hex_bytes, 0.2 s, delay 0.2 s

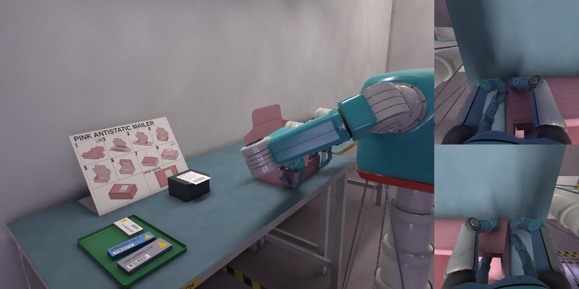R 423 448 1200, -7 100 4, 0 4 -100, 28, tips 0 -23 122, 17 0 121, 0 18 122, -20 0 122. L 264 460 1027, -2 100 8, -100 -2 -3, 6, tips 0 15 121, 5 0 117, 0 -5 116, -13 0 118. Base. Camera 1282, -1 27 96, 100 5 0

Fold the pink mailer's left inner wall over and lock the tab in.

6EC82263179A7C97E0B2680081180B80D800801800800800800800800800800800800800800FFF8007F37F98008008008008008007FA80080D800800800
